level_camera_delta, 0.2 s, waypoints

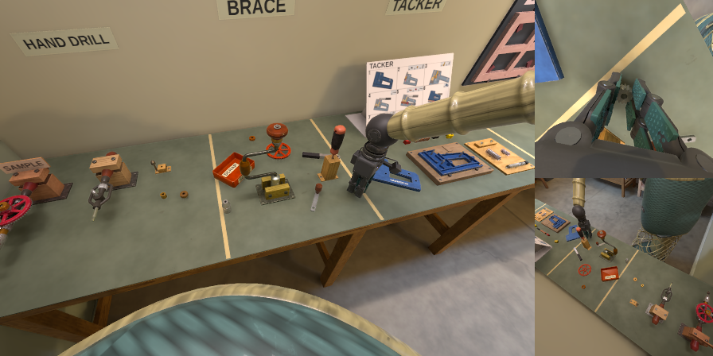R 303 578 493, 0 100 0, -70 0 -72, 19. Base. Camera 1388, 0 73 68, 100 0 0

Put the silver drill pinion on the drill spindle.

R490484478500491500482
